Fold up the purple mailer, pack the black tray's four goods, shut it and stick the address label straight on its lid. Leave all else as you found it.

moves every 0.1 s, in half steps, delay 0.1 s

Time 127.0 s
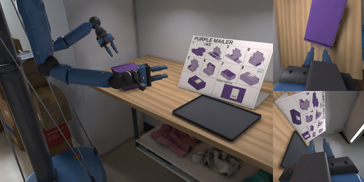C525 R526597493595501532500400502031e399573491 L453601611544589488417536458031e354574594

R527534460498478511500
R507512488501492504500
hold
hold
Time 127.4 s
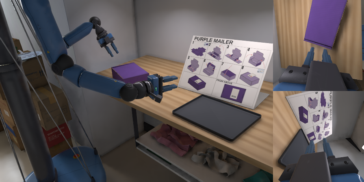C525 R532603486589506545506400503031e409572487 L453601610544589489417536458031e354574594

hold
hold
B501498500
B503492500
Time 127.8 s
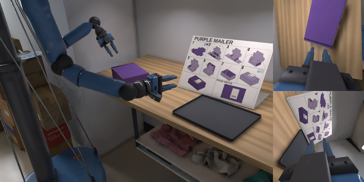C525 R531603487589506544506400503031e408572487 L453601611544589488417536458031e354574594

B506484500
B509475500
L505500495502500501500 B511467499
B514460499
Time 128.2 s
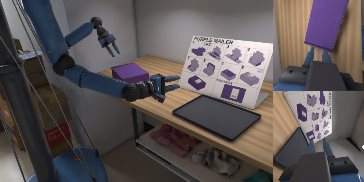C525 R535602482589506544506400503031e413572482 L457601606544589488417536458031e359574589

B516454500
B518449500
B520444500
B521441500
